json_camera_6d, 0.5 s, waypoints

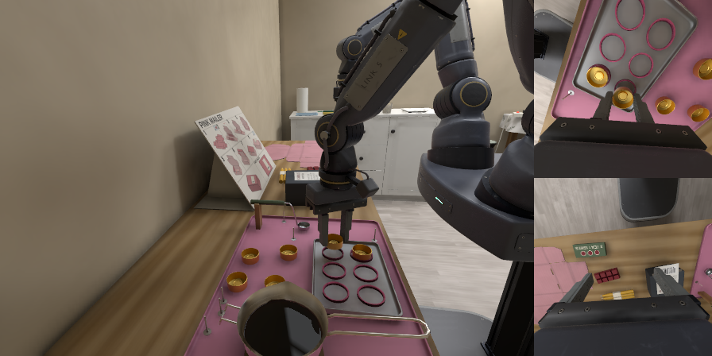R 265 -188 895, 5 94 34, -20 35 -92, 110. L 141 124 558, 5 94 35, -97 13 -22, 37. Base. Camera 361, -5 -94 -35
{"right": {"position": [0.265, -0.188, 0.895], "rotation": [0.979, 0.025, -0.201, -0.197, 0.346, -0.917], "gripper": 0.110}, "left": {"position": [0.141, 0.124, 0.558], "rotation": [0.254, 0.326, -0.910, -0.966, 0.132, -0.223], "gripper": 0.037}, "base": [0.000, 0.000, 0.000]}

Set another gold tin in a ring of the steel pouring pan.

{"right": {"position": [0.265, -0.188, 0.895], "rotation": [0.979, 0.026, -0.200, -0.197, 0.347, -0.917], "gripper": 0.110}, "left": {"position": [0.138, 0.127, 0.553], "rotation": [0.254, 0.324, -0.911, -0.966, 0.130, -0.223], "gripper": 0.035}, "base": [0.000, 0.000, 0.000]}
